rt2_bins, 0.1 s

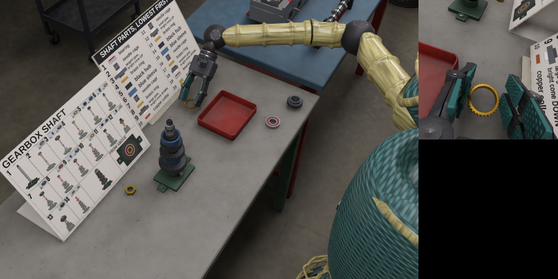R 835 -97 54, -14 76 -64, 98 18 0, 45. Base. Camera 48 746 1223, 41 -49 -77, -77 -64 0

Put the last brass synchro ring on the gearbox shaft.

0 126 136 142 129 128 122 183 128 128 128
